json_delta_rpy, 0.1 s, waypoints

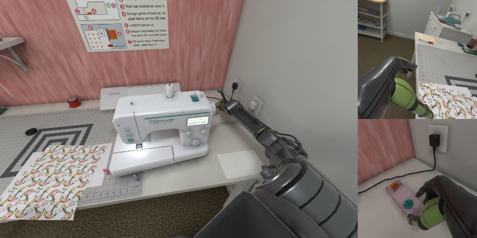R 546 -651 64, 70 12 -70, 17 -99 0, 26, tips 15 18 124, 15 76 125, 6 43 74, -10 41 66, -21 39 60. L 492 362 164, 77 -14 -62, -18 -98 -1, 96, tips 15 12 123, 21 -106 124, 4 -106 125, -13 -107 122, -28 -104 102. Base. Head -35 42. Camera 89 -51 596, 61 -43 -67, -58 -82 0

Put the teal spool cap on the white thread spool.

{"right": {"position": {"x": 15.8, "y": -8.8, "z": -20.0}, "rotation": {"roll": 0.0, "pitch": -0.2, "yaw": -1.4}, "grip": 0.29, "thumb": {"thumb_x": 0.5, "thumb_y": 0.3, "thumb_z": 0.0}, "index": {"index_x": 0.0, "index_y": -0.1, "index_z": 0.0}, "middle": {"middle_x": 0.0, "middle_y": -0.3, "middle_z": -0.8}, "little": {"little_x": -0.7, "little_y": 0.1, "little_z": -0.4}}, "left": {"position": {"x": -0.5, "y": -0.1, "z": 0.3}, "rotation": {"roll": 0.0, "pitch": -0.1, "yaw": 0.0}}, "base": {"forward": 0.5, "left": -0.2, "turn_left": 0.0}}
